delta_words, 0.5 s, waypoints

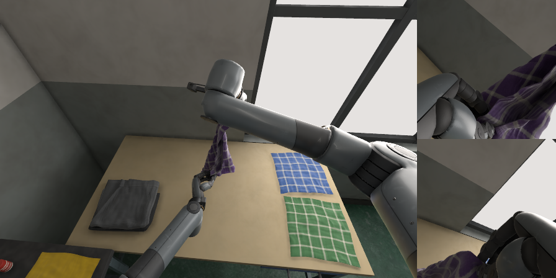R 67 399 484, 1 100 0, 42 0 91, 0, tips 17 42 122, 24 56 124, 6 58 125, -13 51 121. L 21 684 444, 75 21 62, 64 0 -77, 0, tips 15 -46 121, 24 -56 124, 6 -56 123, -13 -52 121. Base. Head 5 45. Camera 1686, 0 72 70, 100 0 0

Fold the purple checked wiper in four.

R right 0t503521490i499485494m500490496r500500500 L left 18 up 19 near 15 tipaway 0t504481491i499515494m500506497r500501500 B500500500 E501500
